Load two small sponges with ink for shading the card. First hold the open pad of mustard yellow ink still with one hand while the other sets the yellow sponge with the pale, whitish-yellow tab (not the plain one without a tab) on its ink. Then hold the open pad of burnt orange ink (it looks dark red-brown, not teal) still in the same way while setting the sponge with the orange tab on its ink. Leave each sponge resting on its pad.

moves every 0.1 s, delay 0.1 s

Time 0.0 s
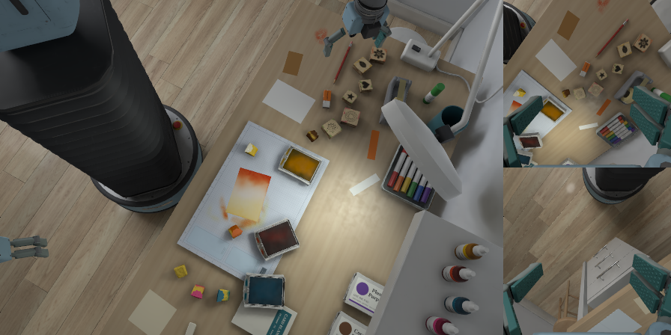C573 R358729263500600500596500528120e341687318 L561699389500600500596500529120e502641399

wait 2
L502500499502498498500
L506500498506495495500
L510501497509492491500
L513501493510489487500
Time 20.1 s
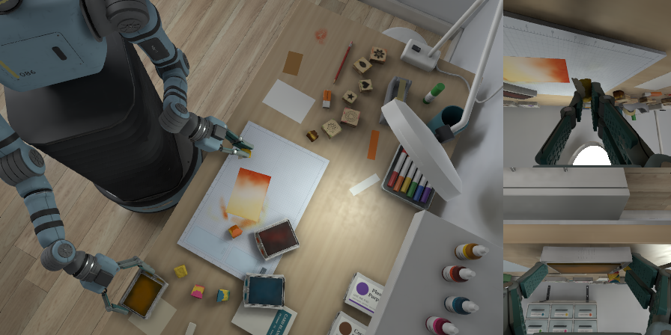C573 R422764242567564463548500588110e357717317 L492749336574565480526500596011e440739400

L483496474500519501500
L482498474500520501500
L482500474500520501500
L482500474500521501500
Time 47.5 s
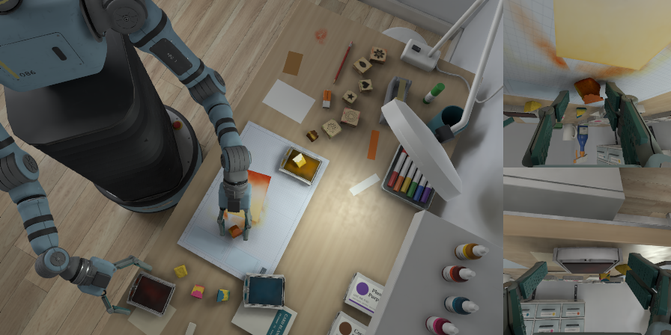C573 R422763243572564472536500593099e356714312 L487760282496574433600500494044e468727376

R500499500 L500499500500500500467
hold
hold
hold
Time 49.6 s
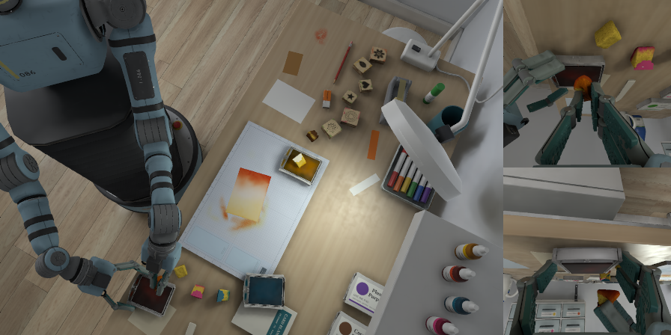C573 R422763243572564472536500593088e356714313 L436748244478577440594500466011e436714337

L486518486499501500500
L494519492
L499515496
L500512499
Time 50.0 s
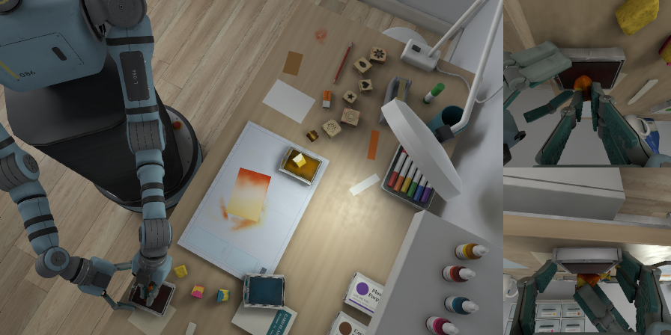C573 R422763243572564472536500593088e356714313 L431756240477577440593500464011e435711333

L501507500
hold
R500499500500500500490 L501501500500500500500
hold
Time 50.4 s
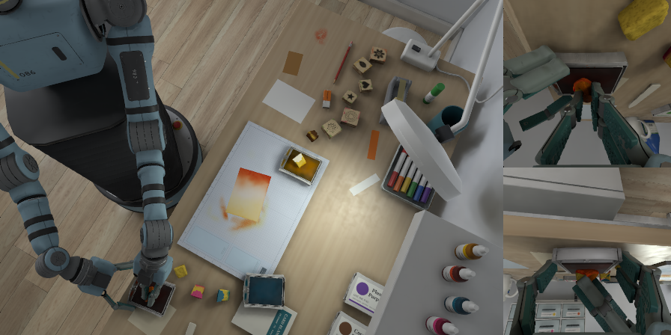C573 R422763243571564472536500593088e356714312 L432757240477577440593500465011e435711334

hold
hold
hold
L500500501500500500537
hold
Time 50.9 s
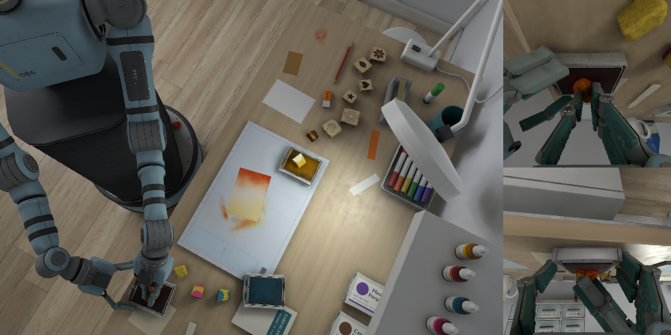C573 R422763243571564472536500593088e356714312 L432757240477577440593500465021e435711334

hold
hold
hold
hold
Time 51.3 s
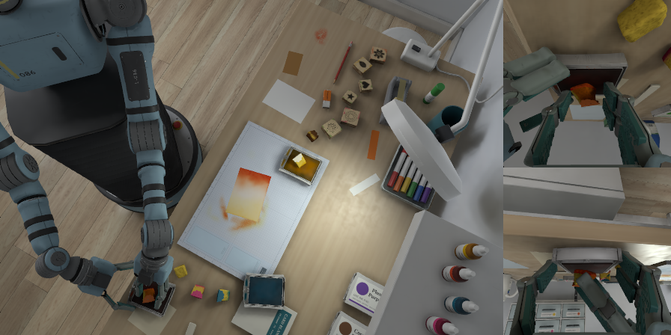C573 R422763243571564472536500593088e356714312 L432757240477577440593500465048e435711334

hold
hold
R500500500500500500524
hold
hold
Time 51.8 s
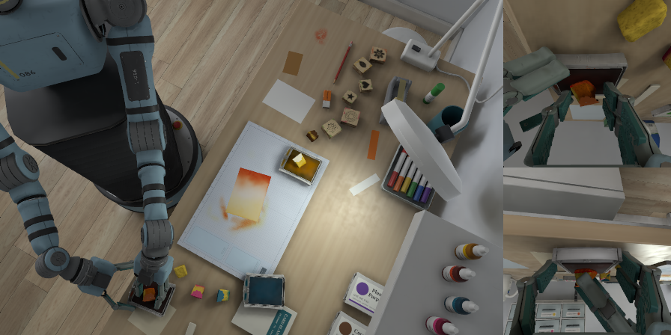C573 R422763243572564472536500593098e356714312 L432757240477577440593500465048e435711334

hold
hold
hold
R498498501
R492493503
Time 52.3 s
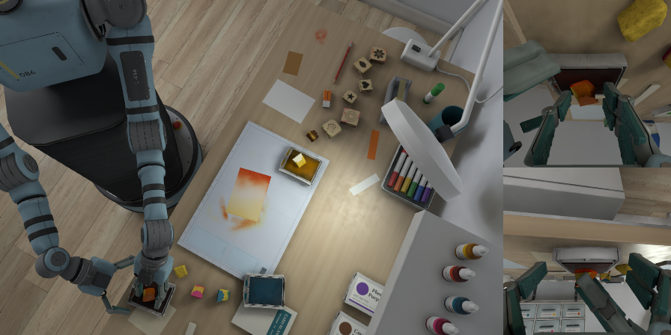C573 R422763243572564472536500593112e356714313 L432757240477577440593500465048e435711334

R485487506
R477479509
R472475512
R471474512
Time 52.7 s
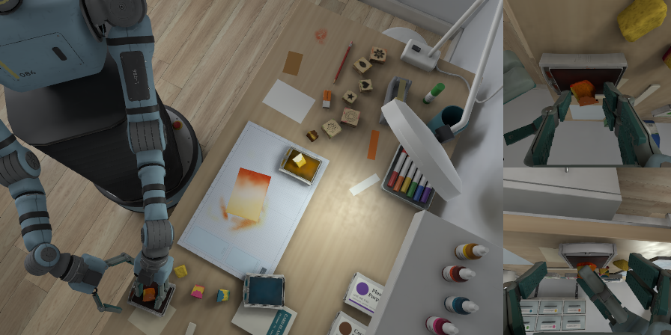C573 R415756246571564472537501593112e351722319 L432757240477577440593500464048e435711334

R474477511 L500500500500500500540
R479481508 L500500500500500500540
R483485507 L500500500500500500540
R488489505 L500500500500500500540
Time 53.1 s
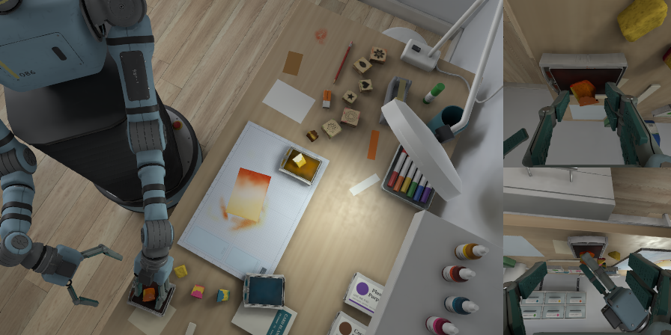C573 R404747250571564471537501593112e345726322 L432757240477577440593500464069e435711334

R493493504 L500500500500500500540
R497496502 L500500500500500500522
R499499500
hold
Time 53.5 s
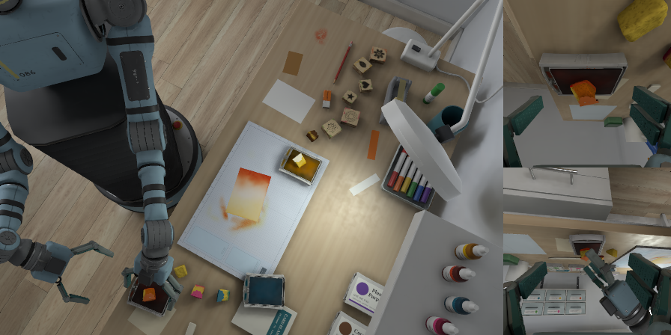C573 R401744251571564472536500593112e343726321 L432757240477577440593500464120e435711333

hold
hold
hold
L498505500
L497511499
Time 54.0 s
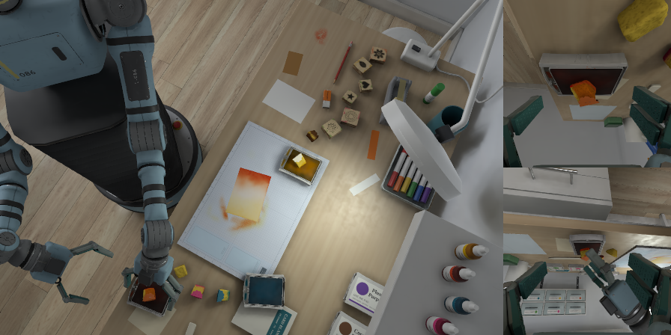C573 R401744251571564472536500593112e343726321 L431759240477577440593500464120e435711333

L496514498
L496514498
L497511499
L498509500
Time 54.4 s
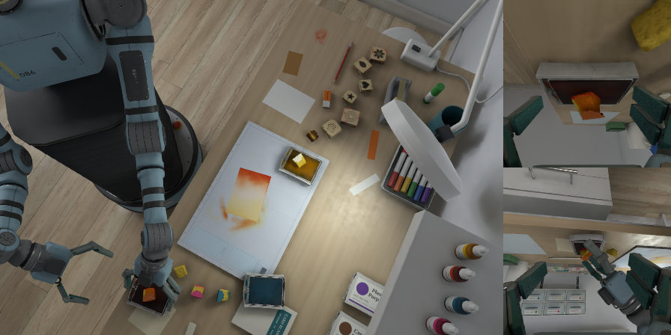C573 R401744251571564472536500593112e343726321 L430764239477577440593500464120e435709332

L499504500
hold
L500500500
L500500500500500500481
hold
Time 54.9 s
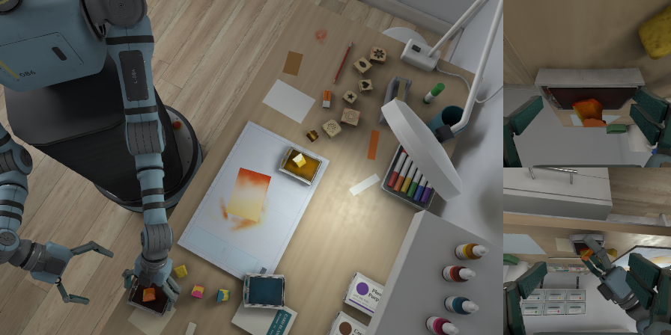C573 R401744251571564472536500593112e343726321 L430765239477577440593500464120e435708332

hold
hold
hold
hold
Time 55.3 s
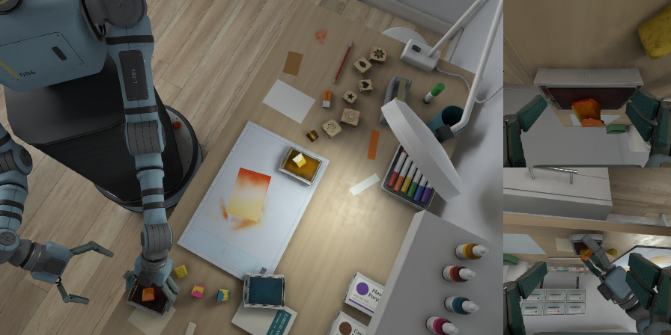C573 R401744251571564472536500593112e343726321 L430765239477577440593500464111e435708332

L500500500500500500500
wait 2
L500494500
L501486500
L504480502500499500500
L509478504500498500500
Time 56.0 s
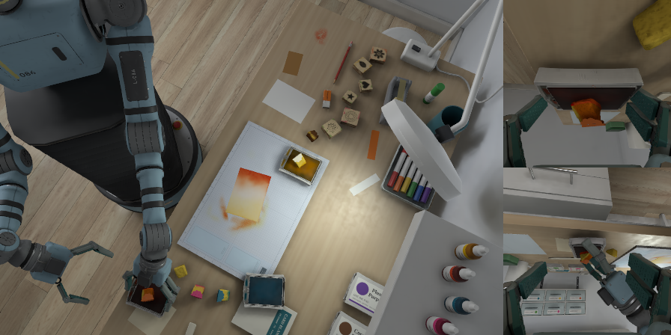C573 R401744251571564472536500593112e343726321 L430760239478577440594500465111e434710333

L515482507500496500500
L521487509500495500500
L524494510500494500500
L526498510500494500500
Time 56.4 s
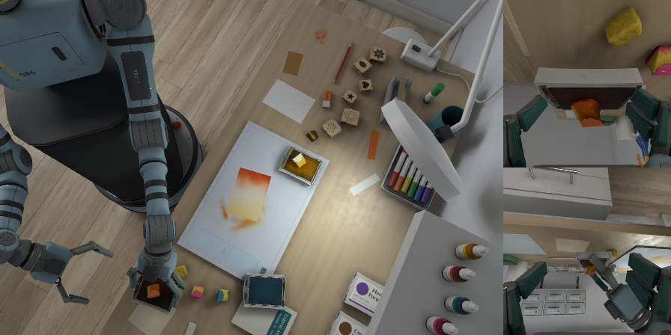C573 R401744251572564472536500593112e343726321 L439754243483577438596500472111e436714337

L526499510500494500500
L526500511500494500500
L526500511500494500500
L526500511500493500500
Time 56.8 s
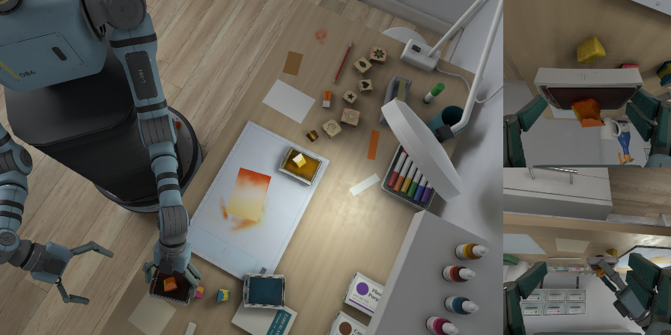C573 R401744251572564472536500593112e343726321 L449754247487577437598500480111e441718341

L526499511500493500500
L526500511500494500500
L526500511500494500500
L526500510500494500500
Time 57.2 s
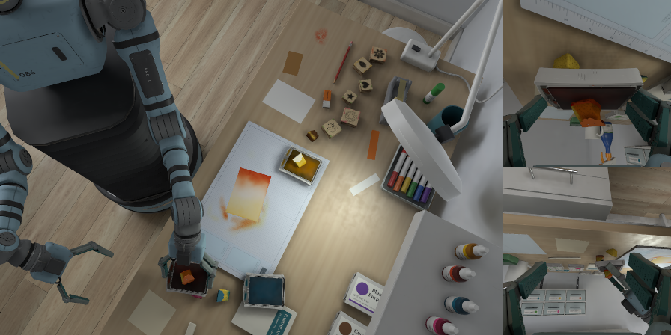C573 R401744251572564472536500593112e343726321 L461754252493577436599500490111e446720345

L526500511500493499500
L526500511500493499500
L525500511500494500500
L526500511500494500500
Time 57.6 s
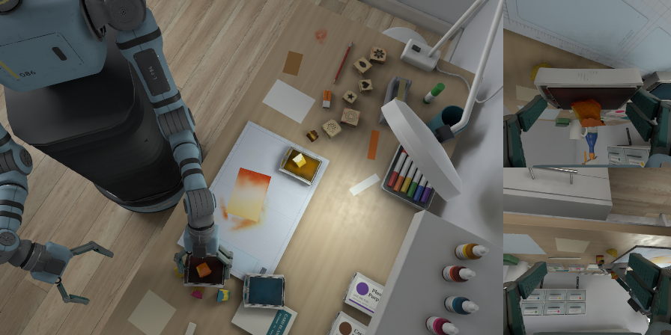C573 R401744251572564472536500593112e343726321 L472754256499576436600500499111e451722349

L526500510500493500500
L526500510500493500500
L525499511500494499500
L526499512500494499500
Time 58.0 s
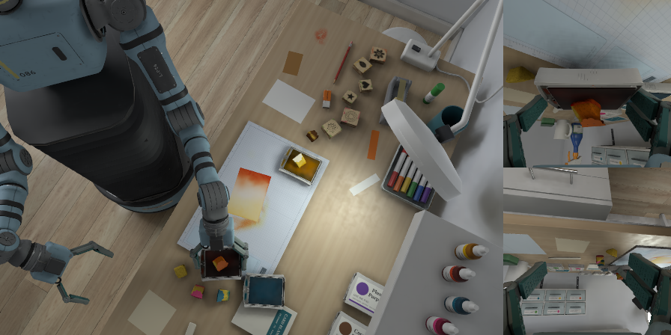C573 R401744251571564472536500593112e343726321 L481754260504576436600500507111e457722352

L525500511501493500500
L526500511501493500500
L526499511500493499500
L526500511500494499500
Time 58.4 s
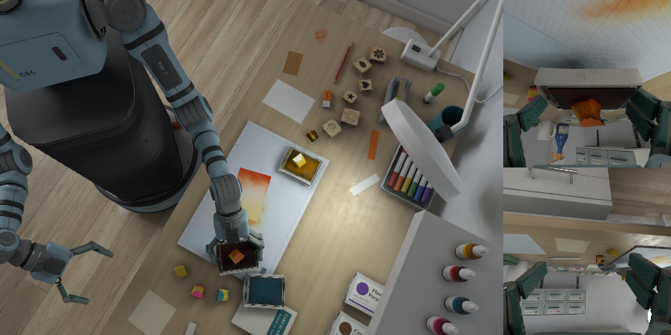C573 R401744251571564472536500593112e343726321 L493754265511577437598500518111e462721355

L526500511500494500500
L526499511500494500500
L525499511500493500500
L526499511500493499500
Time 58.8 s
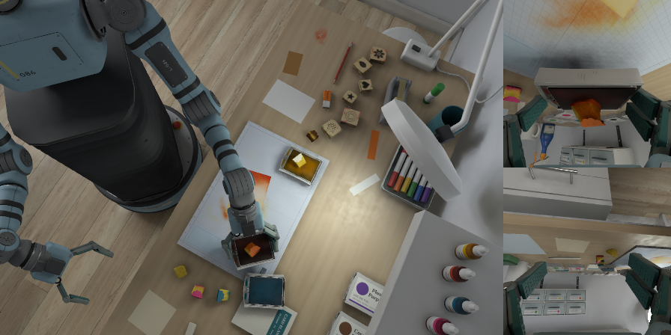C573 R401744251571564472536500593112e343726321 L504754270516577438597500526111e467720358

L526500511500493499500
L525501511500494499500
L524504511500494500500
L522508510500494500500
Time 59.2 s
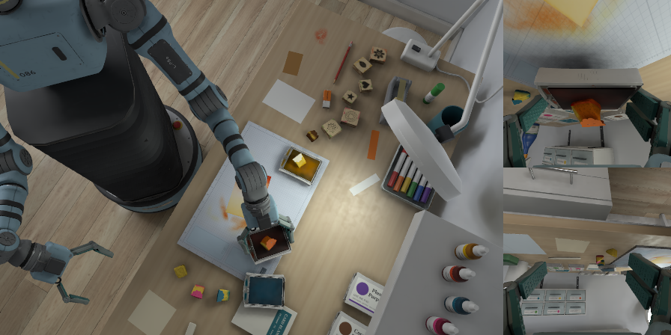C573 R401744251571564472536500593112e343726321 L514756274522577440594500534111e472718361

L515513507
L507517503500498499500
L501516501
L499512501
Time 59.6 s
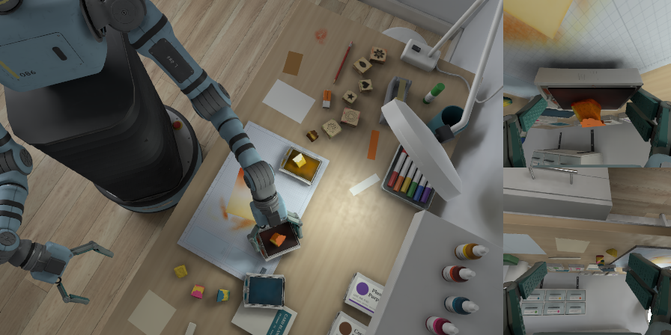C573 R401744251571564472536500593112e343726321 L517761275524577440593500537111e472718361

hold
L499502500
hold
hold
L500500500500500500510
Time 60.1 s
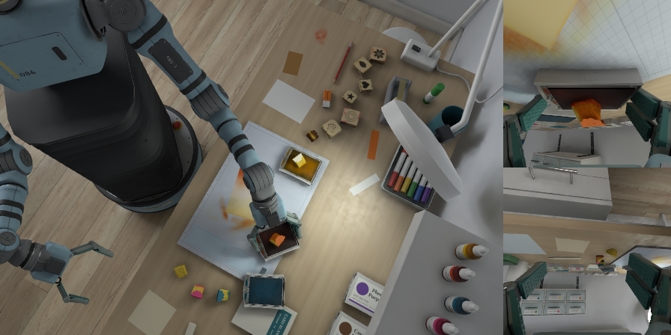C573 R401744251571564472536500593112e343726321 L517763275524577440593500537111e472718361

hold
hold
hold
L499498500
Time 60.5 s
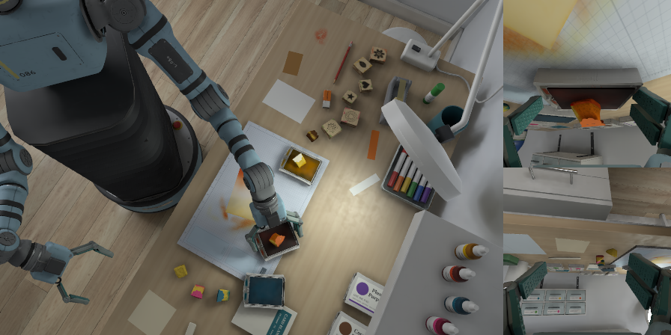C573 R401744251571564472536500593112e343726321 L517763275524577440593500537120e472718361

L498491503
L497481507
L495468513
L494458516
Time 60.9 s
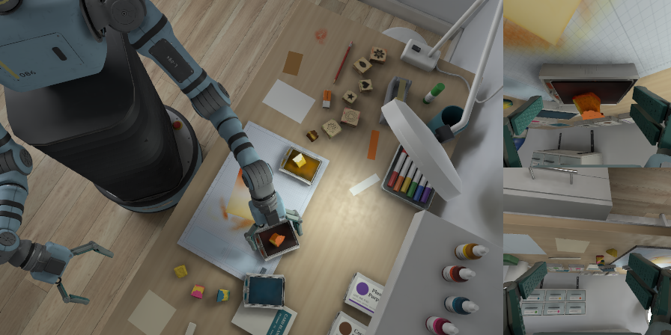C573 R401744251571564472536500593112e343726321 L516758277524577440593500537120e473719365

L493457517
L494461516
L495466514
L496472510
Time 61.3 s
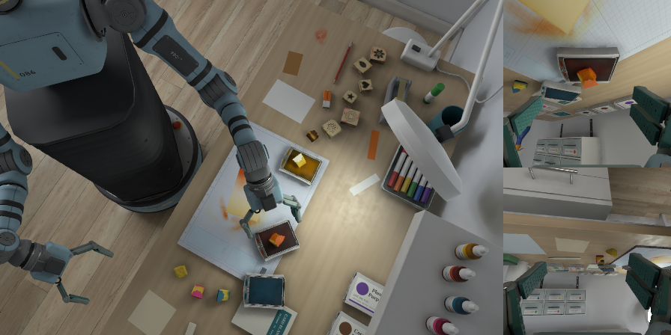C573 R401744251572564472536500593112e343726321 L513739285524576440593500537120e479717371

L497480507
L498487505
L499493503
hold
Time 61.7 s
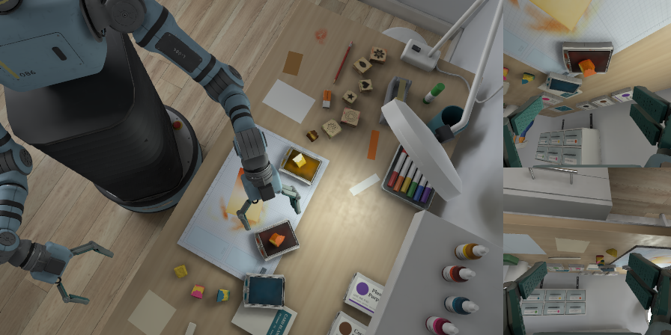C573 R401744251571564472536500593112e343726321 L512733287524576440593500537120e481715372

L500499500
hold
hold
hold
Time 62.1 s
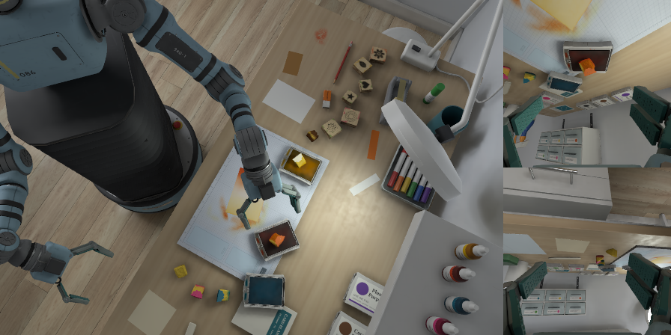C573 R401744251571564472536500593112e343726321 L512733287524577440593500537120e481715372

hold
hold
hold
hold
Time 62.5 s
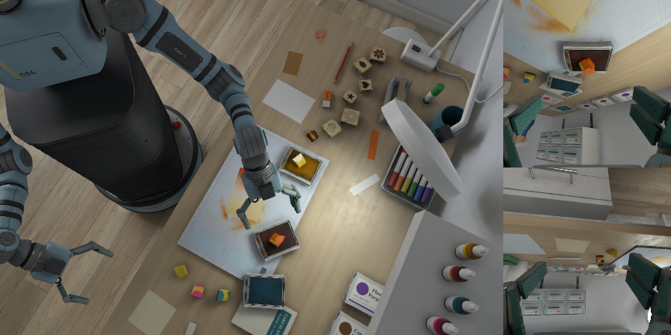C573 R401744251571564472536500593112e343726321 L512733287524577440593500537120e481715372

hold
hold
hold
hold
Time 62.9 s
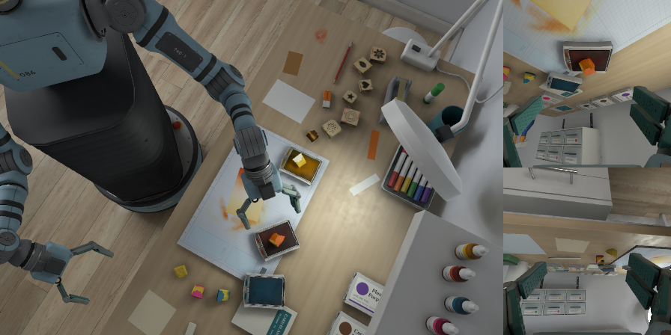C573 R401744251571564472536500593112e343726321 L512733287524577440593500537120e481715372

done
